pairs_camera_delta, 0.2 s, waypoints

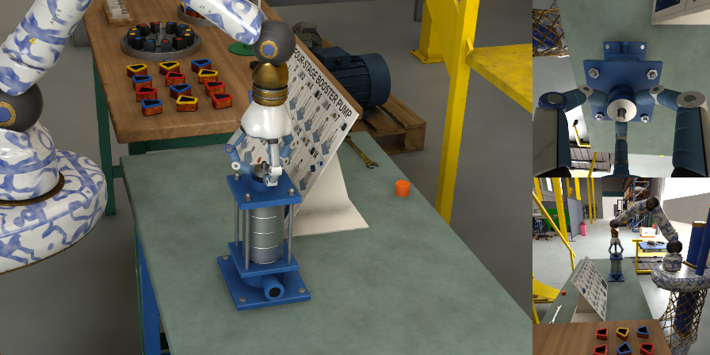R -5 -2 1566, -7 87 48, 97 18 -18, 41, tips 0 -28 131, 25 13 132, -24 14 132. Base. Camera 958, 2 -88 -47

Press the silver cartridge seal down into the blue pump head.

position x=+0 y=-7 z=-4 rotation rx=-0.3 ry=+0.3 rz=-0.6 grip=+1 thumb thumb_x=+0 thumb_y=-1 thumb_z=+1 index index_x=+0 index_y=+1 index_z=+0 middle middle_x=+0 middle_y=+0 middle_z=+1 | base forward=+0 left=+0 turn_left=+0.0
